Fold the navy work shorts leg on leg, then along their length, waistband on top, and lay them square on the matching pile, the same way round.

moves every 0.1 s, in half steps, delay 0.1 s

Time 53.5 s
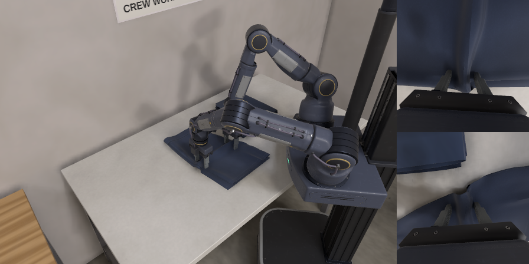C539 R531745530499600499564500424054e556612535 L495745499500600500565501424054e527639445

hold
R502506501
hold
R502506501501500498495 L504506499500500500495
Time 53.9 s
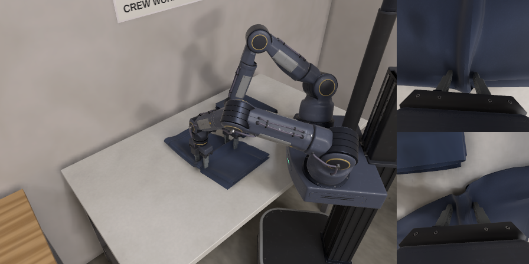C539 R531745530499600499564500424050e556612535 L494745499500600501565501424050e527639445

hold
R504506499500500500500 L504508499
hold
R502504501500500500495 L503508497500500500495
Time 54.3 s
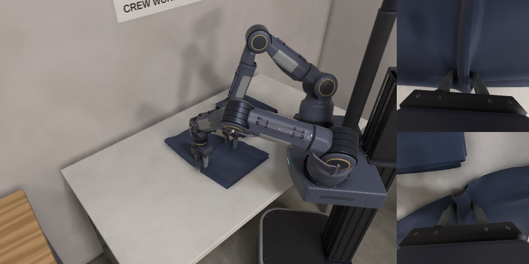C539 R531745530500600500564500423045e556612534 L495745499500600501565501424045e527639445

hold
R502506501 L501508498
hold
R502506501500500500495 L501508498498500501495
hold
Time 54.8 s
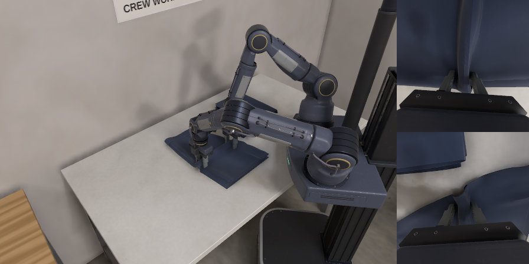C539 R531745530500600500564500423041e556612535 L495745499500600501565501424041e527639445

hold
hold
R504506499502500499494 L503506497500500500494
hold
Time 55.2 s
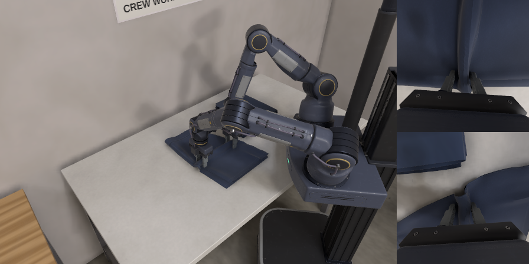C539 R531745530499600499564500423037e556612535 L494745499500600500565500424037e527639445

L501508498
R502504501
R502506501500500500495 L504508499500500500495
hold
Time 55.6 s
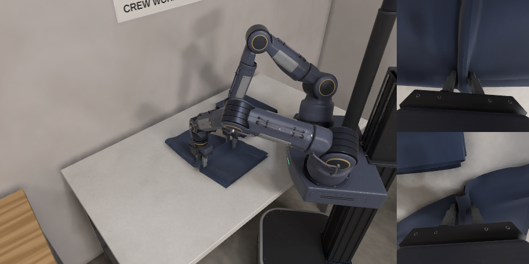C539 R531745530500600500564500423032e556612534 L494745499500600500565500424031e527639445

hold
hold
R504504501500500500494 L501508498500500500494
hold
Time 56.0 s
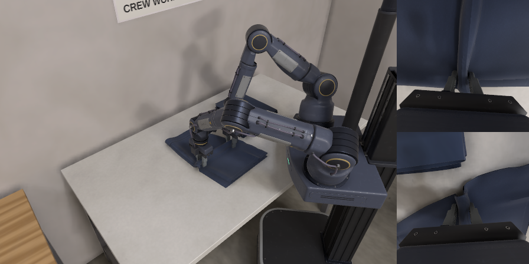C539 R531745530499600500564500423024e556612534 L495745499499600500565501424024e527639445

R502506501
L501506498
R502506501501500498494 L501506498500500500494
hold
L502508499
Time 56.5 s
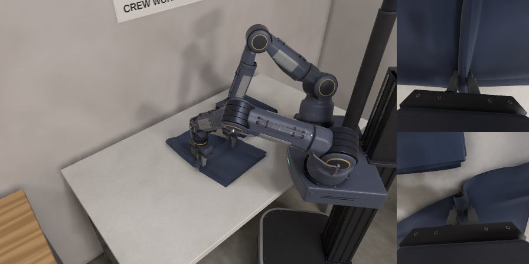C539 R531745530500600500564500423019e556612535 L495745499500600500565501424019e527639445

hold
R504506501500500500494 L502508499500502500494
hold
hold
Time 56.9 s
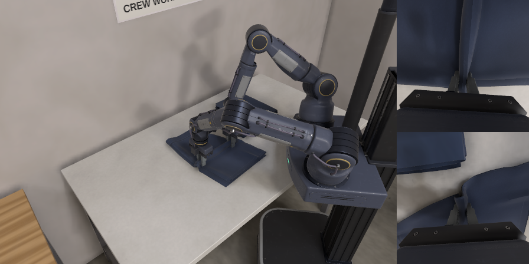C539 R531745530500600500564500423016e556612534 L495745499500600500565501424016e527639445

L502506499
R502506501500500500493 L502506499500500500494
hold
L502508499
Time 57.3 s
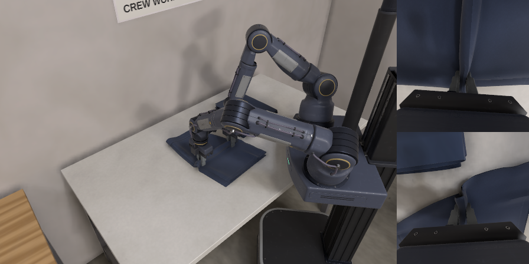C539 R531745530500600499564500423014e556612535 L495745499500600500565500424013e527639445

R504506501
R504504501502500499493 L502506499500500500494
hold
R504508501 L502508499
hold
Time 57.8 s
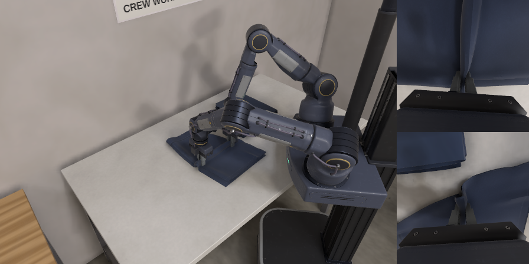C539 R531744530499600500564500423012e556611534 L495745499500600500565500424010e527639445

R504506501499500498494 L501506498500500500495
hold
R504506501 L502508499
hold
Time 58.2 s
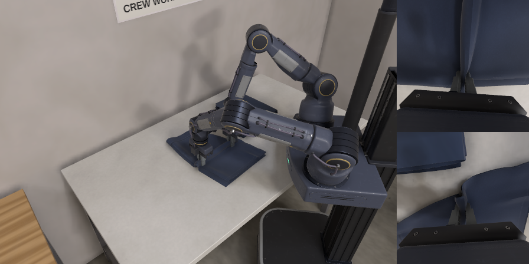C539 R531745530500600500564500423012e556611534 L495745499500600500565500424009e527639445

hold
hold
R504504501
R504506501
L502506499
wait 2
R504494501 L502496499
R504484501 L502484499
R504474501 L502472499
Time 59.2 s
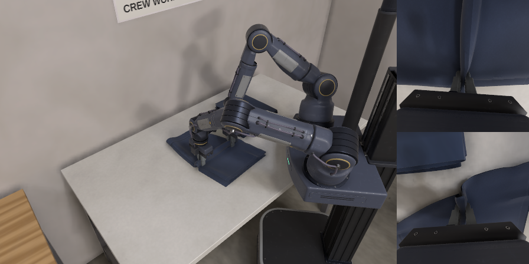C539 R531744530500600500564500423011e556611534 L495745499500600500565500424009e527639445

R504466499500498500495 L502464499
R504460499500498500495 L502460499
R502458499500500500495 L502456499
R502454499 L501452498
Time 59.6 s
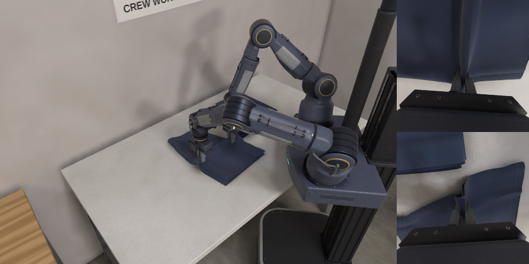C539 R531738530500600500565500424009e560606535 L495738499500600500565500424008e529635444

R502450499 L501450498
R502448499 L501448498
R502448501 L502448499
R502446499 L500446500
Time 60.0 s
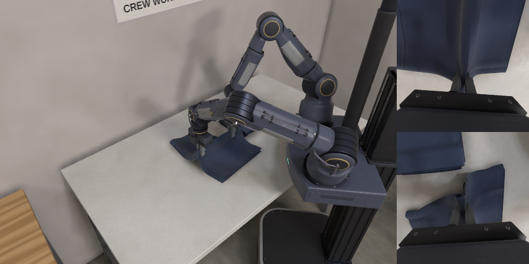C539 R531728530500600499565500424009e567599536 L495728499500600500565500424008e531629442

R502444499e538474510 L502444499
R502444499e539474512 L501442498
R502442499e538476510 L501442498
R502442499e537476506 L502442499
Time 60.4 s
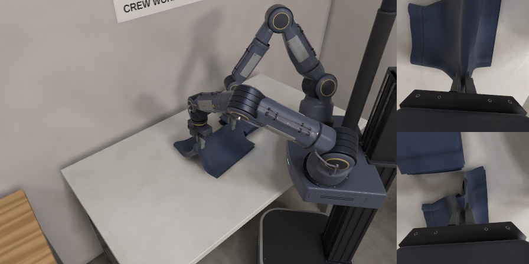C539 R531717530500600500565500424009e575593538 L495717499500600500565500424008e533623440

R502442499e537480506 L502442499
R502442499e537482506 L502442499
R502444499e535484507 L501444498
R502446499e531484508 L501446498
